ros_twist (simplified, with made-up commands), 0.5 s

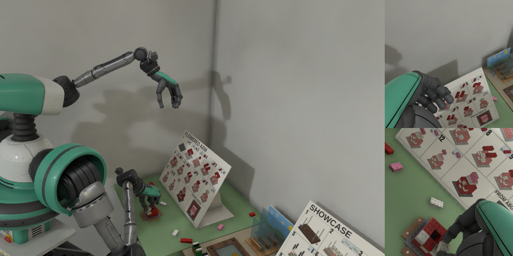R 415 -161 59, 2 2 -100, 95 -30 1, 4, tips 15 32 125, 16 57 126, 7 45 62, -10 42 56, -22 42 51. L 509 -197 500, -27 -22 -94, -82 57 10, 45, tips 15 -17 124, 21 -77 125, 4 -77 125, -13 -77 122, -28 -80 109. Base. Camera -427 -862 878, 79 47 -38, 52 -85 3

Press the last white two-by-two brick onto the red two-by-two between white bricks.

right_twist: {linear: {x: 0.014, y: 0.025, z: -0.010}, angular: {x: 0.00, y: 0.00, z: -0.41}}
right_gripper: {position: 0.000}
right_thumb: {thumb_x: 0.000, thumb_y: 0.000, thumb_z: 0.000}
right_index: {index_x: 0.000, index_y: 0.000, index_z: 0.000}
right_middle: {middle_x: 0.000, middle_y: 0.000, middle_z: 0.000}
right_ring: {ring_x: 0.000, ring_y: 0.000, ring_z: 0.000}
right_little: {little_x: 0.000, little_y: 0.000, little_z: 0.000}
left_twist: {linear: {x: 0.000, y: 0.000, z: 0.000}, angular: {x: 0.00, y: 0.00, z: 0.00}}
left_gripper: {position: 0.045}
left_thumb: {thumb_x: 0.000, thumb_y: 0.000, thumb_z: 0.000}
left_index: {index_x: 0.000, index_y: 0.000, index_z: 0.000}
left_middle: {middle_x: 0.000, middle_y: 0.000, middle_z: 0.000}
left_ring: {ring_x: 0.000, ring_y: 0.000, ring_z: 0.000}
left_little: {little_x: 0.000, little_y: 0.000, little_z: 0.000}
cmd_vel: {linear: {x: 0.000, y: 0.000}, angular: {z: 0.000}}
